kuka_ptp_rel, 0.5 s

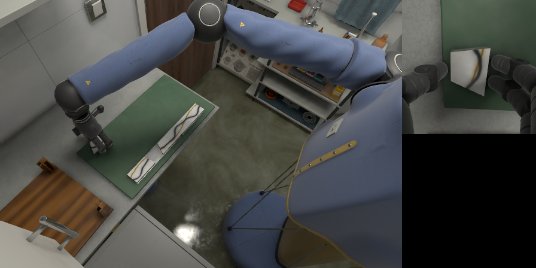R joints 102 -13 -125 54 -65 31 -10, 905 218 34, -1 0 -100, -98 18 1, 56, tips 0 -41 177, 15 39 178, -15 38 178. Torso joints 722. Base. Camera 388 507 985, 15 -47 -87, -90 -44 8

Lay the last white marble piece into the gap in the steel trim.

PTP_REL {A1 -0.06, A2 0.01, A3 0.00, A4 0.02, A5 0.02, A6 -0.05, A7 0.02}
GRIP(45.4)
SET_thumb({thumb_x 0.0, thumb_y 4.8, thumb_z 0.5})
SET_index({index_x 0.0, index_y -6.6, index_z -0.2})
SET_middle({middle_x 0.0, middle_y -7.7, middle_z -0.1})
